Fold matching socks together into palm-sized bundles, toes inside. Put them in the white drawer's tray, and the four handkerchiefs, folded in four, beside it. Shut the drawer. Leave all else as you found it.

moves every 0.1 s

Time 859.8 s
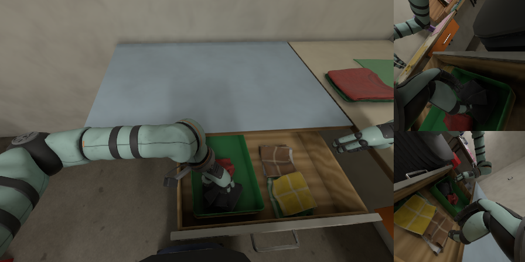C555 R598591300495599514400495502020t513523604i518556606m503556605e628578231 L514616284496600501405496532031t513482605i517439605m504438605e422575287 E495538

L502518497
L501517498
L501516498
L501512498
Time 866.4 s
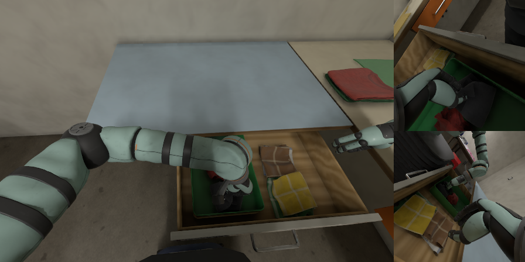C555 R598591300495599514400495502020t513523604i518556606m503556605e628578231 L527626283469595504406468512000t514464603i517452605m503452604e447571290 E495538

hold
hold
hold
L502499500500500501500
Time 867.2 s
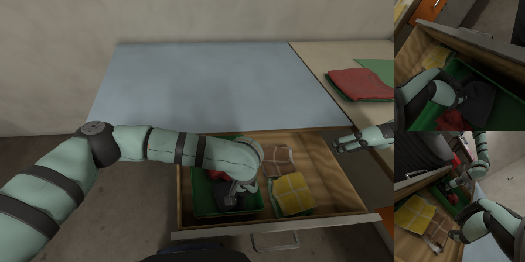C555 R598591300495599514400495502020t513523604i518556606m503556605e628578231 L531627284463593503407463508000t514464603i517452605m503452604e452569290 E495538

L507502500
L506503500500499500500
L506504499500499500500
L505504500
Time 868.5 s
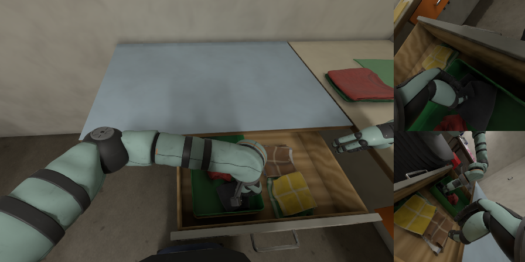C555 R598591300495599514400495502020t513523604i518556606m503556605e628578231 L535630284466594502406466506001t514465603i518451605m504452604e455572288 E495538

L500497500500500496500t498508501i499497500
L499498499500500496500t499510501i500495500m500496501
L499498499500500496500t499506500i500497500m500497500
L500498499500500496500t500504500i500496500m500496500
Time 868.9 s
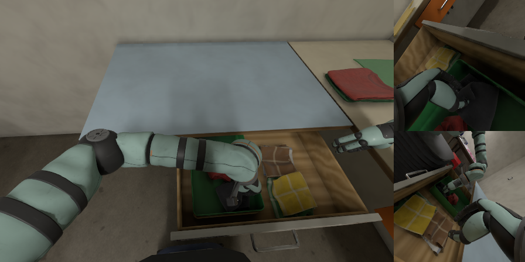C555 R598591300495599514400495502020t513523604i518556606m503556605e628578231 L535630284472596502404472507014t512474604i518448605m504448605e452574288 E495538

L500498499500500496500
L500498499500500496500t500503500i500497500m500497500
L499498499500500495500i500497500m500497500
L499497499500500495500t500503500i500497500m500497500
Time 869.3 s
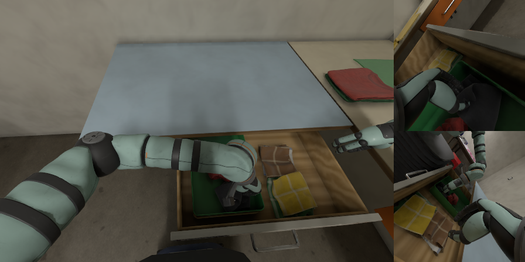C555 R598591300495599514400494502020t513523604i518556606m503556605e628578231 L535630284478598502403478507020t512477604i518445605m504445605e449576288 E495538

L500495499500500496500t500503500i500497500m500497500
L499493500500500496500
L499491499499500496500
L499489499499500496500
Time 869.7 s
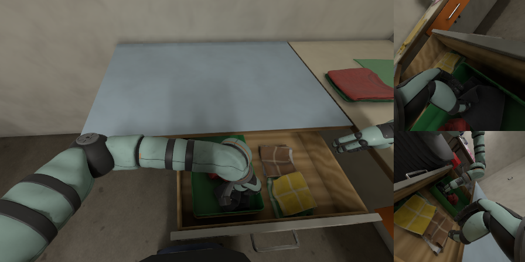C555 R598591300495599514400495502020t513523604i518556606m503556605e628578231 L536627284484599501401484507025t512479604i518442605m504442605e447577288 E495538

L498487500500500496500
L497484499500500496500
L497481499500500496500
L495480500500500496500
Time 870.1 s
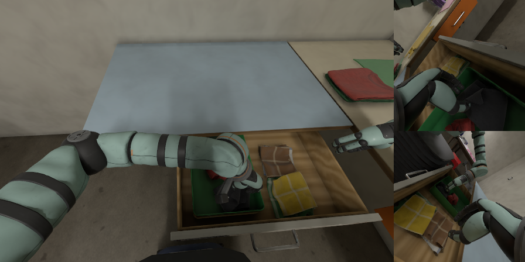C555 R598591300495599514400495502020t513523604i518556606m503556605e628578231 L535621284490600501401490507025t512480604i518442605m504442605e443575289 E495538

L493479500500500496500
L489478501500500497500e487495502
L485478503499499498500
L480477505499499498500
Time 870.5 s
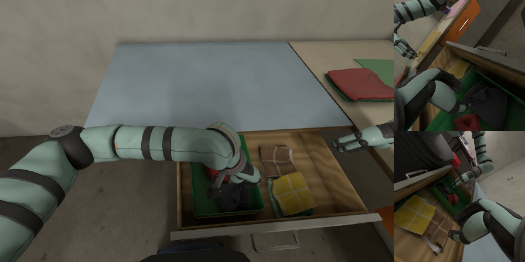C555 R598591300495599514400494502020t513523604i518556606m503556605e628578231 L531612285495600500400495506025t512480604i518442605m504442605e437572290 E495538

L476477506500500498500
L474477507500500498500
L473478507500499498500
L472480507500499498500
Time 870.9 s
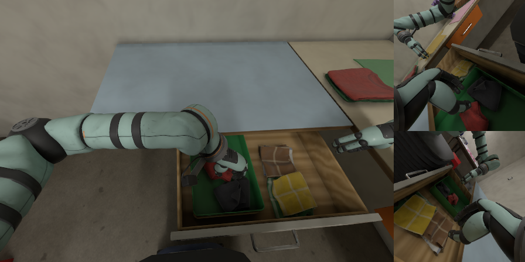C555 R598591300495599514400494502020t513523604i518556606m503556605e628578231 L520602289499600501400499505025t512480604i518442605m504442605e425567290 E495538

L471482508
L467483510499499500500
L464483511
L461483511
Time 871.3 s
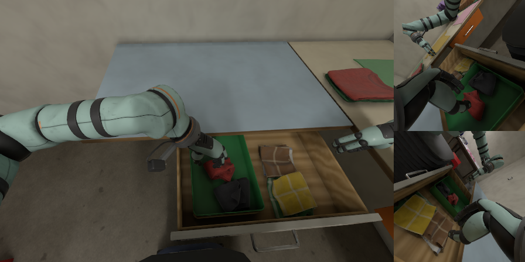C555 R599591300495599514400494502020t513523604i518556606m503556605e628578231 L506595293500600500400500504025t512480604i518442605m504442605e411562287 E495538

L459483511500499501500
L459484512e469492484
L460485512
L465488510499499500500
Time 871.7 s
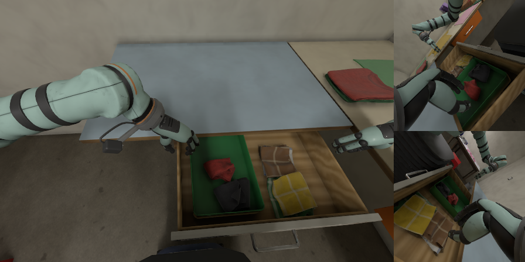C555 R599591301495599514400494502020t513523604i518556606m503556605e628578231 L489588299500600501400500503025t512480604i518442605m504442605e397557280 E495538

L470490508
L478492506
L486495504
L493497501
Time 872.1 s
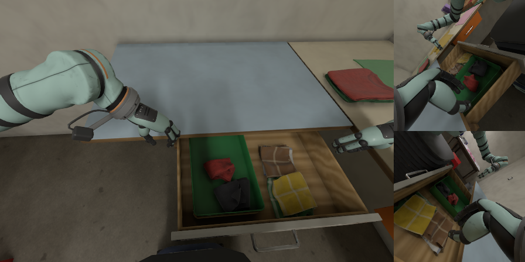C555 R599591301495599514400494502020t513523604i518556606m503556605e628578231 L479585302500600500400500502025t512480604i518442605m504442605e390555276 E495538

hold
hold
hold
R503498500500502499500t500501500i500497499
R509497502501504498500t500506499i500495499m500498500
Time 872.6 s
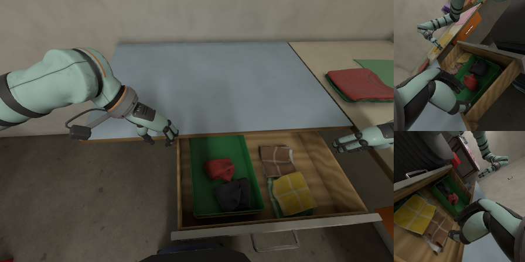C555 R599591301495599514400495503020t513523604i518555606m503556605e628578231 L478585302500600500400500502025t512480604i518442605m504442605e390555275 E495538

R516496504501506498500t500501500i500498500m501500500
R522496506501507498500t501506499i500496499m500498500
R528495508502507497500t500499500i500500501m500498500
R533495510502508497500t500502500i500498500m500499500
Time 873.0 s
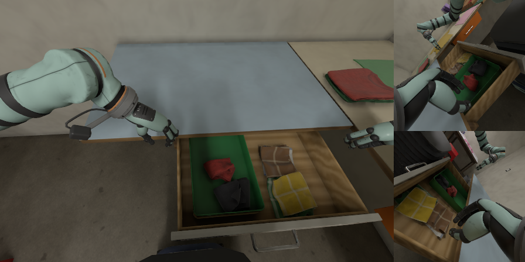C555 R609590304500599516401498513013t513527604i518551605m503554605e629576231 L478585302500600500400500502025t512480604i518442605m504442605e390555275 E495538

R537495511502508497500t501509497i499493498m500496499e500497509
R539494512503508496500t500502501i500498500m500497500
R540494513503509496500t500502499i500497499m500498499
R539494513502509496500t499495502i500502501m500499501
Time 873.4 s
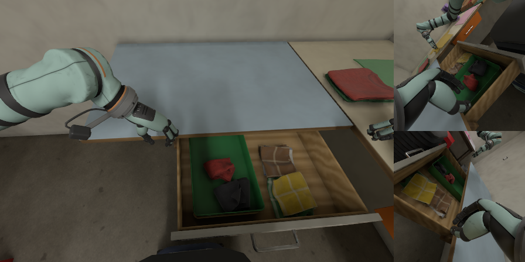C555 R627589310506598519403501525006t513531603i518548605m503551605e629573234 L478585302500600500400500502025t512480604i518442605m504442605e390555275 E495538

R537495512502509496500t500499500i500499500m500499500
R534496511502509496500t500507499i500496499m500498500
R531498510502508496500t500501500i500500501m500498500e497498517
R529500510502508496500t500504499i500498499m500498499
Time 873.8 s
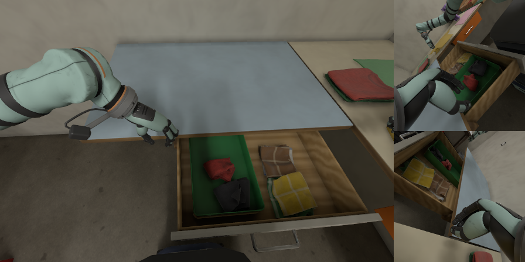C555 R643588315512597520407504537002t513533603i518546604m503549605e629570241 L478585302500600500400500502025t512480604i518442605m504442605e390555275 E495538

R528503511501509497500t500498501i500502501m500499500
R528505512501509497500t500501500i500499499 L499498499
R529508512501509497500t500498501i500502501
R528510512501509497500t500501500i500499500
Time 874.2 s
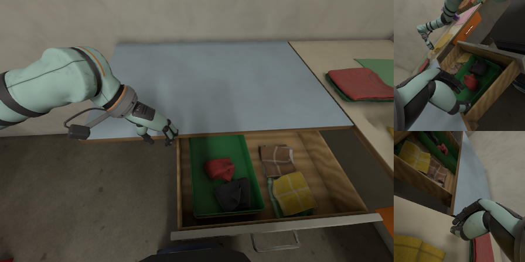C555 R656591320518597519413506549003t513532604i518546605m503548605e627568249 L478584302500600500400500502025t512480604i518442605m504442605e390554275 E495538

R526510512501509497500t500505498i500497499m500499499
R525510511501508496500t499500500i500499500m500500501
R521509509501508496500t500503499i500498499m500499500
R517507507500507497500t500496502i500502501m500501501
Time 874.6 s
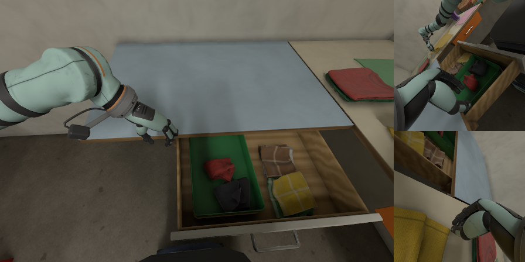C555 R668597325523596517420508559001t513534603i518545605m503548605e625562258 L478585302500600500400500502025t512480604i518442605m504442605e390554275 E495538

R512505505500506497500t501502500i500499500m500499500
R507502503501505497500t500498501i500502501
R503500501501503498500
hold
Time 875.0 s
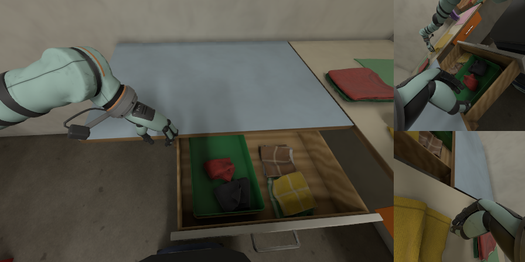C555 R672599327526595515425510565002t513533604i518546605m503547605e623559262 L478584302500600500400500502025t512480604i518442605m504442605e390554275 E495538

hold
hold
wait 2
R497497498
hold
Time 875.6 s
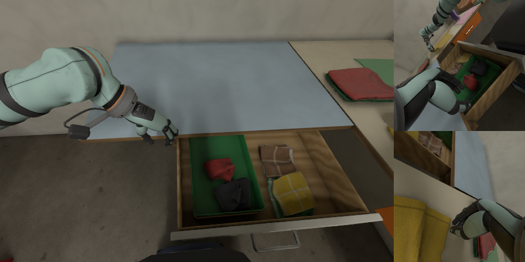C555 R672599327527595515425511565003t513532604i518547605m503547605e624559262 L478584302500600500400500502025t512480604i518442605m504442605e390554275 E495538

hold
hold
hold
Re496502508
Re493503511
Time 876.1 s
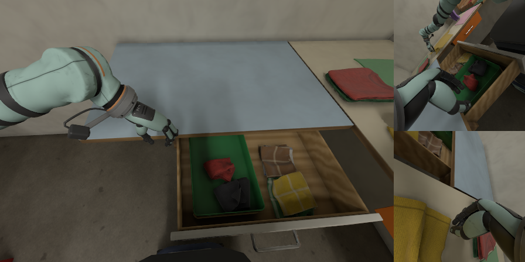C555 R672599327527595516425510565003t513532604i518547605m503547605e623560263 L478585302500600500400500502025t512480604i518442605m504442605e390554275 E495538

Re494503511
Re495502510
Re495501510
R500501499
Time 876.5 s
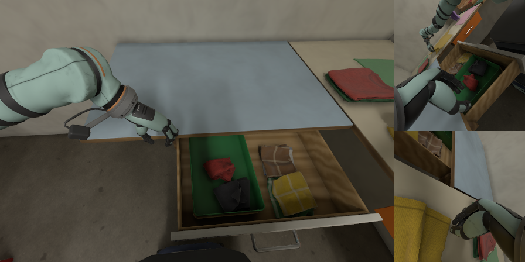C555 R672599327526595516425510565003t513532604i518547605m503547605e621561266 L478585302500600500400500502025t512480604i518442605m504442605e390554275 E495538

R501507498
R503510497
R503511496e502468503
R500509496e502475502
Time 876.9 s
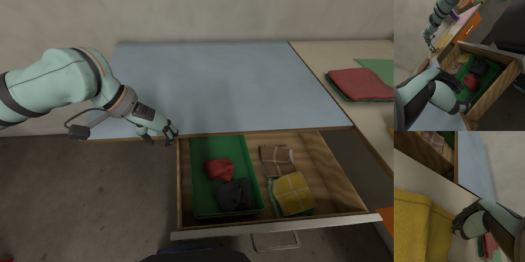C555 R674604326526595516425510565003t513532604i518547605m503547605e621553267 L478585302500600500400500502025t512480604i518442605m504442605e390555275 E495538

R498506497e499496500
R497503499e498511501
R498501499e497517501
R498500498e498513501
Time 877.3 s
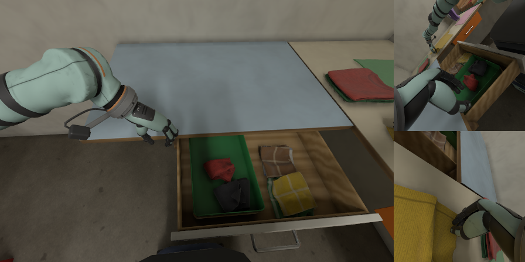C555 R674607326527595516425510565003t513532604i518547605m503547605e621554267 L478585302500600500400500502025t512480604i518442605m504442605e390555275 E495538

hold
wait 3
Ri500502500
R496499499500499500500
R494499501500497500500i501502501
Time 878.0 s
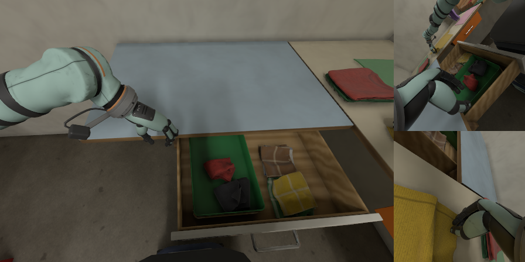C555 R673607326526595516424510565002t513532604i517546604m503547605e621556267 L478585302500600500400500502025t512480604i518442605m504442605e390555275 E495538

R492498502500496500500e496505504
R491498502500495500500i501504502e495506504
R490499503500495500500e496504505
R490499503500495500500e496503504
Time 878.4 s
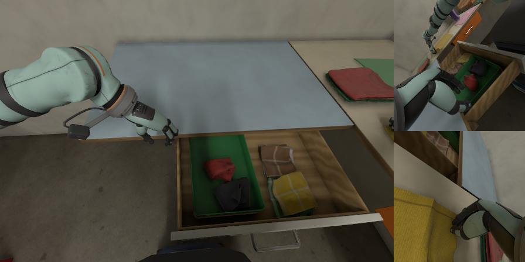C555 R670606328525595517420511559002t513532604i518546605m503547605e620557268 L478584302500600500400500502025t512480604i518442605m504442605e390554275 E495538

R490499503500495500500i500504501e495503503
R490499503500495500500i500504501e495503503
R491499503500496500500i500505501e496501503
R492499502500496500500e497498503
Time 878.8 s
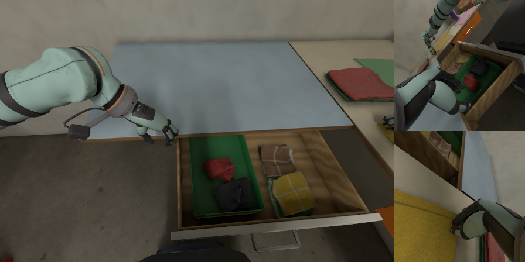C555 R667606330524595519416511554002t513532604i518546605m503547605e619558270 L478584302500600500400500502025t512480604i518442605m504442605e390554275 E495538

R493499500500496500500e499494503
R495499499500497500500e500492502
R496499499e500495501
Ri500504502
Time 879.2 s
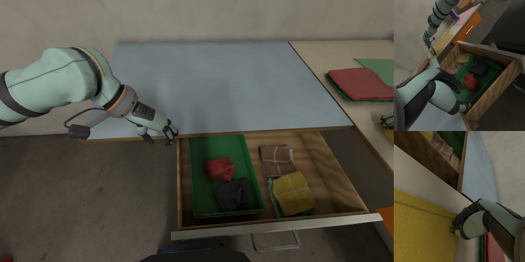C555 R666606331524595520414511550003t513532604i518547605m503547605e619555270 L478585302500600500400500502025t512480604i518442605m504442605e390554275 E495538

hold
hold
R498497498
R499493498i501505501
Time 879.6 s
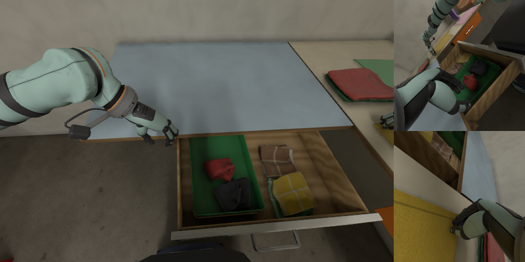C555 R666606331524595520414511550003t513532604i517548606m503547605e619555270 L478585302500600500400500502025t512480604i518442605m504442605e390555275 E495538

R499487498e499503501
R498483498i501500499e499505501
R497481496i500497499e499508501
R495480495500499500500i500496499e498511502
